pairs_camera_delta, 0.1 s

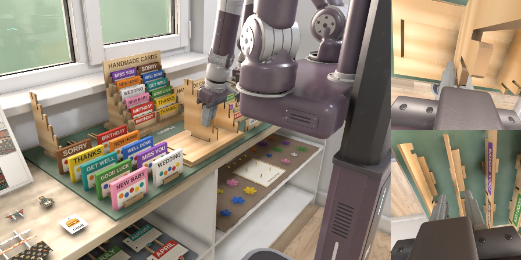R 191 -118 1313, 2 90 44, -76 -27 59, 30. L 39 -28 1103, -17 83 53, 65 -31 70, 10. Base. Camera 1289, 1 -91 -42

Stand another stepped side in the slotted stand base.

R: position x=+0 y=+0 z=+0 | L: position x=+0 y=+6 z=+3 rotation rx=+0.1 ry=+0.0 rz=+0.1 grip=-10 | base forward=+0 left=+0 turn_left=+0.0
